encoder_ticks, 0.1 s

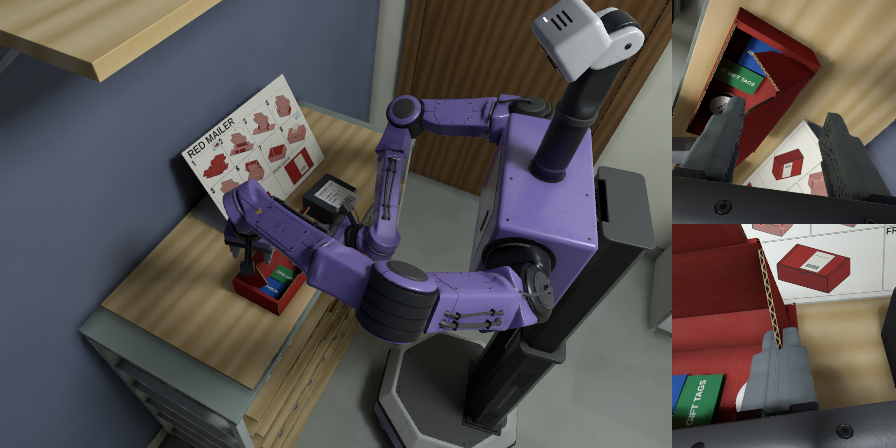R joints 80 7 65 101 -33 123 74, 527 16 971, 93 -16 -33, -16 -99 3, 2. L joints 134 38 40 90 -32 -71 -31, 582 220 1110, 16 -17 -97, 98 16 14, 58. Torso joints 825. Base. Camera 253 736 1927, 17 -61 -77, -96 -30 2
2958,2132,2792,3199,1672,3442,2886,2,3568,2478,2509,3074,1680,1236,1700,58,825,0,0,2048

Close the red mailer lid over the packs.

2960,2133,2791,3202,1669,3444,2888,0,3492,2336,2567,2920,1771,1046,1598,58,824,0,0,2048
